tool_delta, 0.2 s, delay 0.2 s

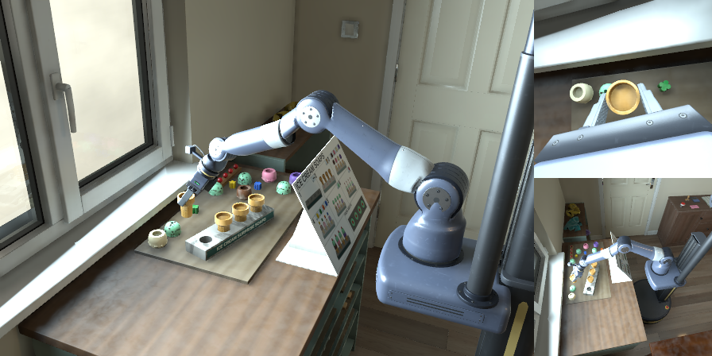R -242 780 1446, -56 82 13, 23 0 97, 53. Base. Camera 900, 1 44 90, 100 -2 0

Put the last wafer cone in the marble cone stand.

R454428449520499473496 B500500500
